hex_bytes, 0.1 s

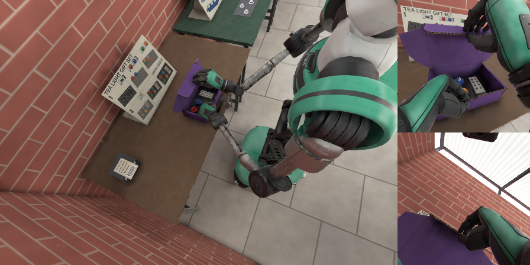R -127 751 586, -92 27 27, -26 -96 7, 0, tips 14 38 124, 20 53 125, 4 53 126, -13 52 122, -27 51 109. L -54 898 526, 27 75 61, 91 1 -42, 0, tips 15 -39 124, 20 -52 125, 4 -52 126, -13 -52 122, -28 -51 109. Base. Camera 1784, -13 92 37, 99 14 0

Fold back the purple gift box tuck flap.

8007F68027F7801808FFF8118038067FE80F8017F680580C800800800800800800800800800800800800FFF800800800800800800800800800800800800800800800800800800
